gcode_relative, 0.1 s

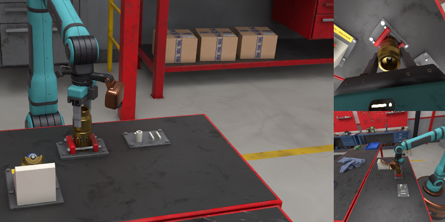R 566 -92 112, 0 0 -100, -62 79 0, 58. Camera 1955 -809 865, -73 54 -42, 57 82 6

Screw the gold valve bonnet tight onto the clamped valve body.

G91 G1 X-0.7 Y-0.6 Z-0.2 A0.0 B0.0 C-12.0 S47.7
